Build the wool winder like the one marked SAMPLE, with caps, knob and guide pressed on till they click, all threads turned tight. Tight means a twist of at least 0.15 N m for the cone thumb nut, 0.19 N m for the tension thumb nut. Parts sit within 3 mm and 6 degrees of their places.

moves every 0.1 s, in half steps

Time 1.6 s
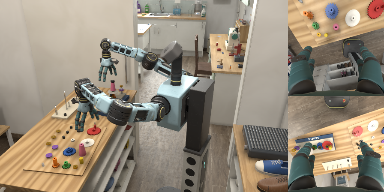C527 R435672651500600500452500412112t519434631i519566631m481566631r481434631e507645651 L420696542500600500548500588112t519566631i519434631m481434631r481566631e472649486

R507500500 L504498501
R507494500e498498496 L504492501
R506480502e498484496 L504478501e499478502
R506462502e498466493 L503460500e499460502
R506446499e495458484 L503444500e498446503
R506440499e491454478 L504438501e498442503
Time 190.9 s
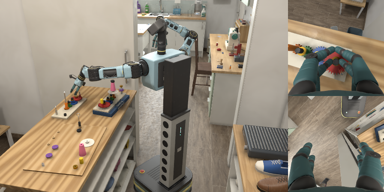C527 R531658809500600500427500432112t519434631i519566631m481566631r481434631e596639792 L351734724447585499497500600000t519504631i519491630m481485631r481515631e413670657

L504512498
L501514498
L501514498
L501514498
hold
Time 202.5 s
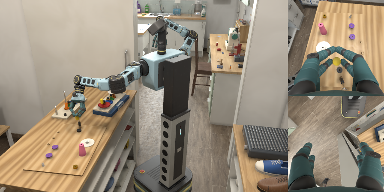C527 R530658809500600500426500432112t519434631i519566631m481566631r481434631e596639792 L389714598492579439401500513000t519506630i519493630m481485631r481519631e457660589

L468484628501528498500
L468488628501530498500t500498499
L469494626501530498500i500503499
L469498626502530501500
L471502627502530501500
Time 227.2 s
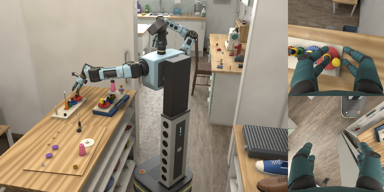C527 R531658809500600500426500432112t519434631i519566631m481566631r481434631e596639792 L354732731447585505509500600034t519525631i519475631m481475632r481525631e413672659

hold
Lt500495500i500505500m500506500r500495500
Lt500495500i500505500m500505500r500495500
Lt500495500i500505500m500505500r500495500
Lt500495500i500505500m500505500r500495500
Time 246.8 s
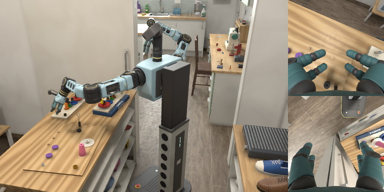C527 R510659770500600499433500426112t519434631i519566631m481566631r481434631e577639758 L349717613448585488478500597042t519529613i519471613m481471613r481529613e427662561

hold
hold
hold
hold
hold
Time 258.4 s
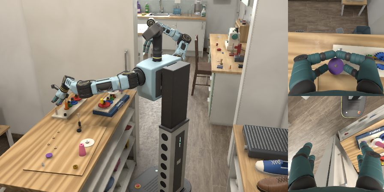C527 R510658769500600500433500425112t519434631i519566631m481566631r481434631e577639758 L337728659448585510519500598000t519505609i519492609m481475609r481524609e410669591

hold
hold
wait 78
L495502504
L486504509
L474510518
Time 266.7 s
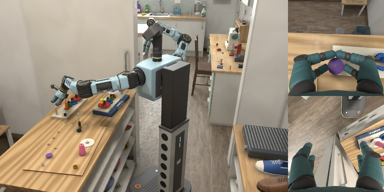C527 R510658769500600500433500425112t519434631i519566631m481566631r481434631e577639758 L336728660448585510519500598000t519505609i519492609m481475609r481524609e409669592

L465512521
L461514526
L462516524
L471514519
L482512511
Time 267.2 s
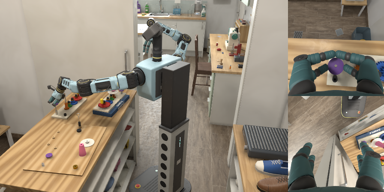C527 R510658769500600500433500425112t519434631i519566631m481566631r481434631e577639758 L328732665448585510519500598000t519505609i519492609m481475609r481524609e408672603

L492510504
L499508502
L501512498
L501516498
L501528498
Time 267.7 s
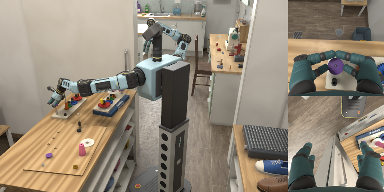C527 R510658769500600500433500425112t519434631i519566631m481566631r481434631e577639758 L327734665448585510519500598000t519505609i519492609m481475609r481524609e408673605

L501536498
L503544500
L503544500
L501538498
L501528498
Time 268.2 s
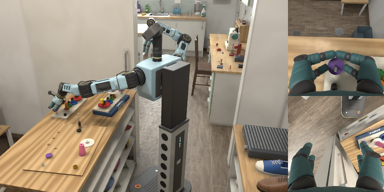C527 R510658769500600500433500425112t519434631i519566631m481566631r481434631e577639758 L327743665448585510519500598000t519505609i519492609m481475609r481524609e408676607

L503516500
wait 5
L501498498
hold
hold
hold
hold
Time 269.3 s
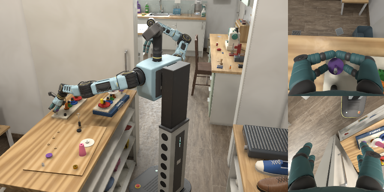C527 R510658769500600500433500425112t519434631i519566631m481566631r481434631e577639758 L327745665448585510519500598000t519505609i519492609m481475609r481524609e409677608

Lt500502501i500499500m500502500r500499500
Lt500512503i500490502m500500501r500501501
Lt500521504i500481504m500497503r500504503
Lt500521503i500480503m500496503r500504503
Li500486502m500496503r500504503
Lm500498502r500502502
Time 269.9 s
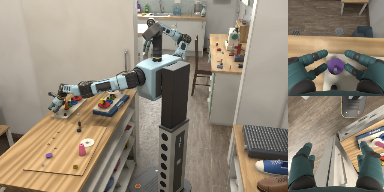C527 R510658769500600500433500425112t519434631i519566631m481566631r481434631e577639758 L327745665448585510519500598037t519527613i519474612m481472612r481528612e409677608

L503492500m500499501r500501501
L501482498
L498470499
L493458500
L484444501
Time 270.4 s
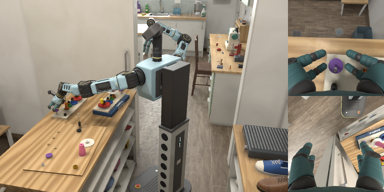C527 R510658769500600500433500425112t519434631i519566631m481566631r481434631e577639758 L327741665448585510519500598040t519528613i519472612m481471613r481529613e408676607

L480432503
L487416498
L497406488500498500500
L508420459500494500500
L515448429500492500500
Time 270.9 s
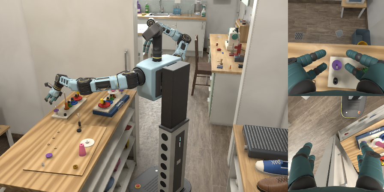C527 R510658769500600500433500425112t519434631i519566631m481566631r481434631e577639758 L324725664448585509517500598040t519528613i519472612m481471613r481529613e407670604

L522480399500488500500
L525502382500486500500
L529514373498484499500
L532518369498484499500
L533518368500484497500
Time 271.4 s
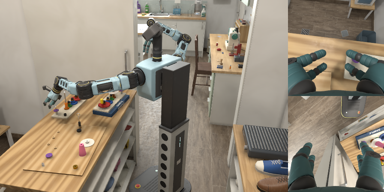C527 R510658768500600500433500425112t519434631i519566631m481566631r481434631e577639758 L329724641447584504508500600040t519528613i519472612m481471613r481529613e412668584

L533518368501484498500
L533518368501484498500
L533518368498484499500
L532518369498484499500
L532518369498484499500
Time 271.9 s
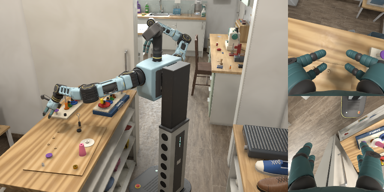C527 R510658768500600500433500425112t519434631i519566631m481566631r481434631e577639758 L335727616447585499498500600040t519528613i519472612m481471613r481529613e422664566

L532518369500484500500
L532516369500484500500e553482445
L531516371500484500500e553484452
L531516371500484500500e555486456
L533518371500484497500
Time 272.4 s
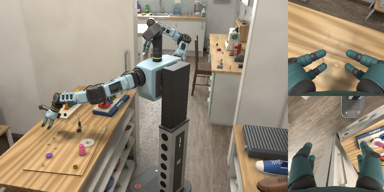C527 R510658768500600500433500425112t519434631i519566631m481566631r481434631e577639758 L342732586447584492485500599040t519528613i519472612m481471613r481529613e434660555

L533518371500484497500
L533518371498484499500
L532518372500484500500
L530522378500484500500
L530530385500486500500e525498486
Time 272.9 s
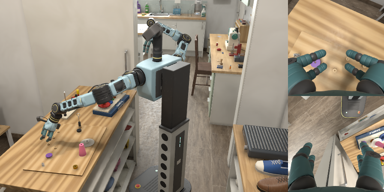C527 R510658768500600500433500425112t519434631i519566631m481566631r481434631e577639758 L348736559449585487474500597040t519528613i519472612m481471613r481529613e444657549

L525536402500488500500
L521538418499490502500
L517532440497492500500
L512522459
L508512479500496500500
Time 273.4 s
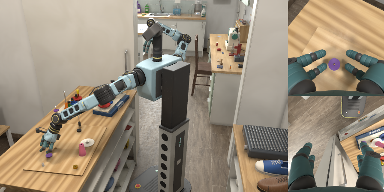C527 R510658768500600500433500425112t519434631i519566631m481566631r481434631e577639758 L352743543450585483468500595040t519528613i519472612m481471613r481529613e445657548

L504504491500498500500
hold
hold
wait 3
L503498502
hold
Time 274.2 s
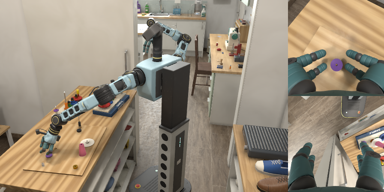C527 R510658768500600500433500425112t519434631i519566631m481566631r481434631e577639758 L352744541450585482467500594040t519528613i519472612m481471613r481529613e445657548

hold
hold
L504506501
L506516502
L506528502502500501500
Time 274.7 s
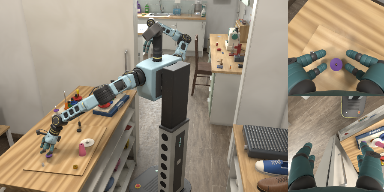C527 R510658768500600500433500425112t519434631i519566631m481566631r481434631e577639758 L353746542450585482467500594040t519528613i519472612m481471613r481529613e445657548

L505536504
L504532501
L504524501
L503512500
hold
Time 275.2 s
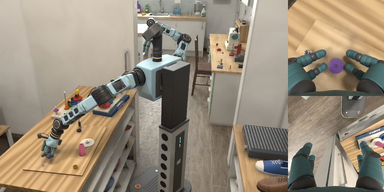C527 R510658768500600500433500425112t519434631i519566631m481566631r481434631e577639758 L353751542450585483467500594040t519528613i519472612m481471613r481529613e442659549

hold
hold
Lt500497497i500503497m500503497r500497497
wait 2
Lt500496499i500503499m500503498r500497498
Lt500496499i500504499m500503498r500496498
Lt500496499i500504499m500504499r500496499
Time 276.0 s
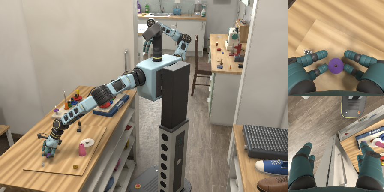C527 R510658768500600500433500425112t519434631i519566631m481566631r481434631e577639758 L353751542450585483467500594031t519523610i519476610m481475610r481525610e442659550

Lt500495499i500504499m500504499r500496499
Lt500495500i500505500m500505500r500495500
Lt500495500i500505500m500505500r500495500
Lt500495500i500505500m500505500r500495500
Lt500495500i500505500m500500499r500500499
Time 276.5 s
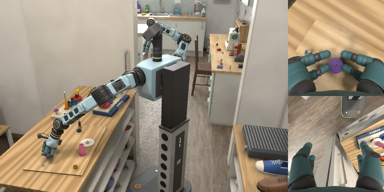C527 R510658768500600500433500425112t519434631i519566631m481566631r481434631e577639758 L353751542450585483467500594018t519516609i519482609m481479610r481521610e442659550

Lt500495500i500505500m500500499r500500499
Lt500495500i500505500
Lt500495500i500505500
Lt500495500i500505500
Lt500495500i500505500
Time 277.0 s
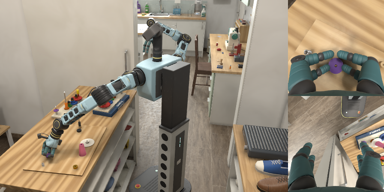C527 R510658768500600500433500425112t519434631i519566631m481566631r481434631e577639758 L353751542450585483467500594003t519509609i519489609m481479609r481521609e442659550

Lt500495500i500505500
Li500505500
Lt500500499i500501499m500502499r500498499
Lt500500499i500501498m500503499r500497499
Lt500498498i500502497m500504498r500496498
Lt500498499
hold
Li500502499
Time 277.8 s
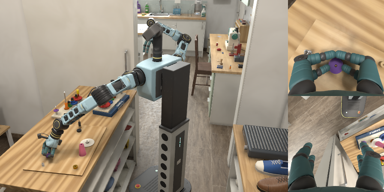C527 R510658768500600500433500425112t519434631i519566631m481566631r481434631e577639758 L353751542450585483467500594000t519505609i519492608m481479609r481521609e442659550

L503492500
L503484500
L503472500
L503464500
L503464500
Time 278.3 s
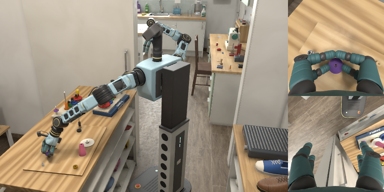C527 R510658768500600500433500425112t519434631i519566631m481566631r481434631e577639758 L353747542450585483467500594000t519505609i519492609m481479609r481521609e444658549

L503472500
L503482500
hold
hold
hold
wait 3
